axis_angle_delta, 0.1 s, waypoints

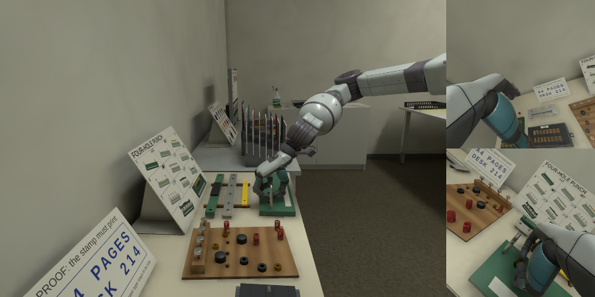R 646 -367 39, 0 0 -100, 100 -2 1, 3, tips 25 41 133, 28 72 135, 9 56 79. L 725 149 589, 0 0 -100, -99 -12 0, 119, tips 22 14 152, 30 -130 154, 6 -130 154. Camera 868 541 479, -7 -96 -26, -100 8 -4

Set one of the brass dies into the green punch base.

right position: 0.0 0.0 -0.2; rotation: 1.00 -0.09 0.00 4.2; gripper: 0.0; thumb: 0.1 0.9 -0.4; index: 0.1 -0.7 -0.4; middle: 0.0 0.0 0.0
left position: 0.0 0.0 0.0
